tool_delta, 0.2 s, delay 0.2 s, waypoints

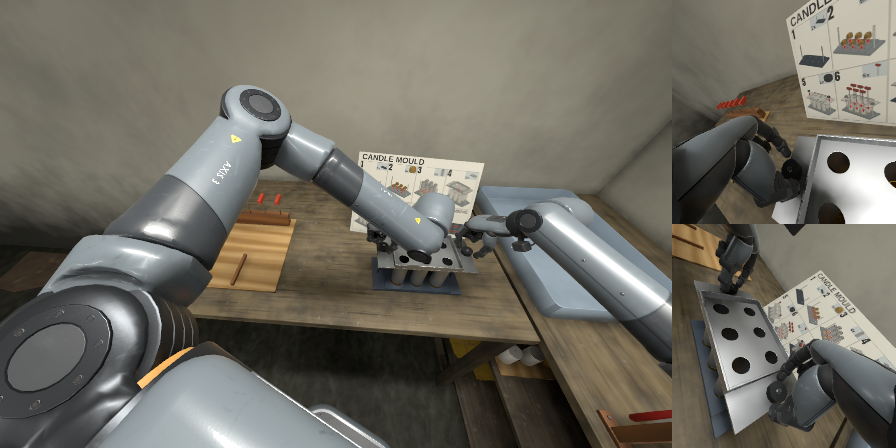R 377 495 403, 1 100 -1, -51 2 86, 18, tips 16 22 124, 26 70 125, 6 44 73, -13 40 66. L 133 493 417, 0 100 0, 67 0 -74, 18, tips 17 -22 124, 26 -70 125, 6 -44 70, -13 -41 62. Base. Head 27 45. Camera 648, 0 70 71, 100 0 0

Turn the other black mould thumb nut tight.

R501501498499501498500t500500500i500499500m500500499r500500501 L499500500500500499499t500499500i500501500m500500503r500501503 B500500501
